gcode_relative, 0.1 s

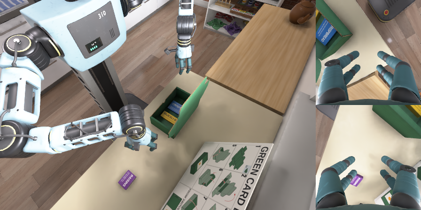R 468 -185 834, 0 1 -100, 83 56 1, 57, tips 18 -37 131, 19 36 131, -19 37 131, -19 -36 131. L 372 240 853, 11 -9 -99, -76 63 -14, 39, tips 19 28 131, 19 -28 131, -19 -27 131, -19 28 131. Base. Camera 660 -281 1443, -36 39 -85, 78 62 -5

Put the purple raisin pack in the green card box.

T1 G91 G1 X2.4 Y-15.5 Z-5.3 A-0.2 B0.1 C-3.6 S57.7
T2 G91 G1 X0.0 Y0.0 Z0.0 A0.0 B0.0 C0.0 S39.5
